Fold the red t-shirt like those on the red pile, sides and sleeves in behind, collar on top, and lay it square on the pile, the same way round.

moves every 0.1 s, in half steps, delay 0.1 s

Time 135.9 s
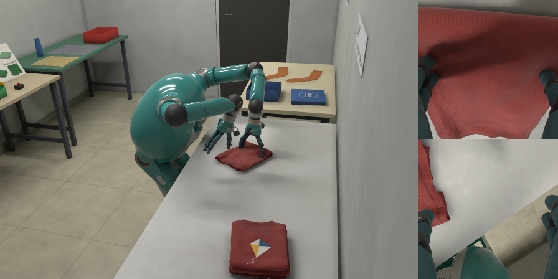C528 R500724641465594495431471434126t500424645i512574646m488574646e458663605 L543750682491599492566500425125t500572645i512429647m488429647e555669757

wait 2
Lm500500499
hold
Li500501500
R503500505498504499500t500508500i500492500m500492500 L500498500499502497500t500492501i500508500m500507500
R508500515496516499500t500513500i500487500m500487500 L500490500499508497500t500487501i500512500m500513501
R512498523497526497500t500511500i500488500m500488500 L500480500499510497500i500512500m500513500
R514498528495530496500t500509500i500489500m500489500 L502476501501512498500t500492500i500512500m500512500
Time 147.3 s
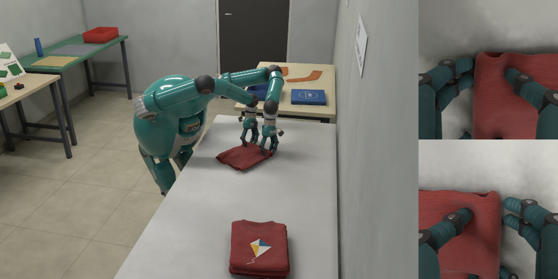C528 R544749700496599488575511566037t500472646i512526647m488526647e487658677 L564751678495599488425489434036t500528646i512474646m488476647e580673755

Rt500505500i500495500m500495500 Lt500494500i500505500m500506500
Rt500505500i500495500m500495500 Lt500494500i500505500m500506500
Rt500506500i500495500m500495500 Lt500494499i500505500m500506499
Ri500495500m500494500 Lt500494499i500505500m500506499
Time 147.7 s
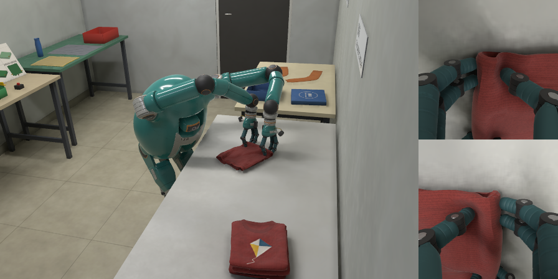C528 R544749700496599488574511566028t500475646i512520647m488520647e487658677 L564751678495599488425489434024t500522646i512480647m488482647e580673755

Rt500501500i500495500m500494500 Lt500494500i500505500m500506500
Ri500495500m500494500 Lt500495500i500505500m500505500
Ri500494500m500494500 Lt500494500i500505500m500506500
Ri500494499m500494499 Lt500493499i500506500m500507499
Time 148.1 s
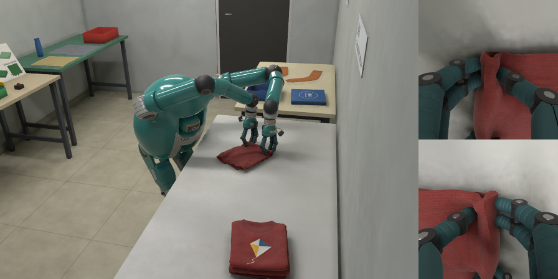C528 R544749700496599488574511566022t500476646i512515647m488515647e487658677 L564751678495599488425489434015t500518646i512485647m488487647e580673755

Ri500494499m500494499 Lt500493499i500506499m500507499
Ri500494500m500494500 Lt500499499i500507499m500508499
Rm500495500 Li500507499
Ri500495500m500495500 Lm500508499
